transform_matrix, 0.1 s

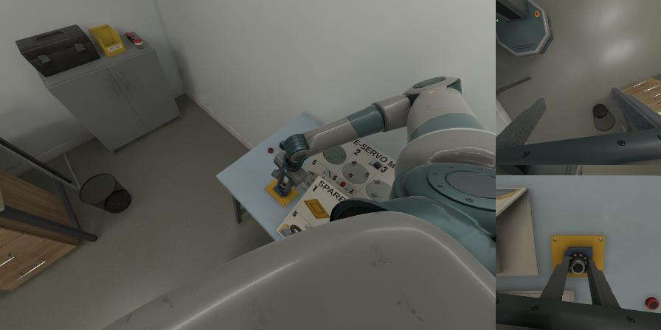R 376 -320 60, 1 0 -100, 99 15 1, 34. L 466 530 433, 0 0 -100, 0 100 0, 128. Base. Head -25 57. Camera 117 -29 780, 49 -23 -84, -43 -90 0
right matrix: -0.149 0.989 0.005 0.376 0.989 0.149 0.001 -0.320 0.000 0.005 -1.000 0.060; gripper: 0.034
left matrix: -1.000 -0.001 -0.002 0.466 -0.001 1.000 -0.001 0.530 0.002 -0.001 -1.000 0.433; gripper: 0.128
base: 0.000 0.000 0.000
head: -0.441 1.000

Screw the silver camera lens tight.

right matrix: -0.738 0.675 0.002 0.375 0.675 0.738 -0.005 -0.320 -0.005 -0.002 -1.000 0.060
head: -0.439 1.000
